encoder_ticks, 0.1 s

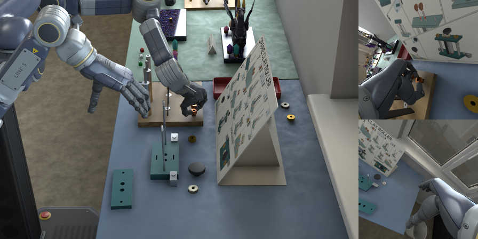R joints 94 94 -41 90 95 -102 1, 362 -472 386, 0 0 -100, 100 0 0, 96, tips 15 -12 123, 21 106 124, 4 106 125, -13 107 122, -28 104 102. L joints 0 81 -105 68 58 -98 115, 522 44 27, -13 12 -98, -70 -71 0, 6, tips 18 -32 106, 18 -62 108, 6 -44 63, -10 -42 57, -22 -41 52. Torso joints 545. Base. Camera 531 -1569 1100, -3 83 -56, 100 1 -3
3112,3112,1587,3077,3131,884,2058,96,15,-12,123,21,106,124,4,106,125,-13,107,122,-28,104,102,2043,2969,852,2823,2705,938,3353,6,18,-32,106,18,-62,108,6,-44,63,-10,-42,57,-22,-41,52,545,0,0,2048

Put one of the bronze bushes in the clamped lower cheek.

3111,3116,1589,3074,3133,882,2058,96,15,-12,123,21,106,124,4,106,125,-13,107,122,-28,104,102,2043,3013,863,2846,2739,910,3343,0,17,-33,105,19,-55,105,6,-45,63,-10,-42,56,-21,-41,52,543,0,0,2048
